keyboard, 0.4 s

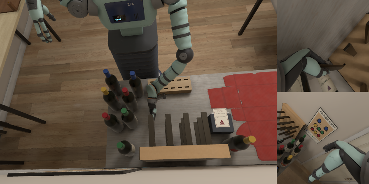R -377 453 460, 0 100 0, 2 0 -100, 81, tips 13 -10 103, 18 89 104, 3 90 105. L -43 1045 245, -13 -27 -95, 4 -96 27, 5, tips 13 -27 105, 18 -44 106, 3 -45 105. Base. Camera 1140, -11 91 39, 99 12 0

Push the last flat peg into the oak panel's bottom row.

L> f1 s3 x5
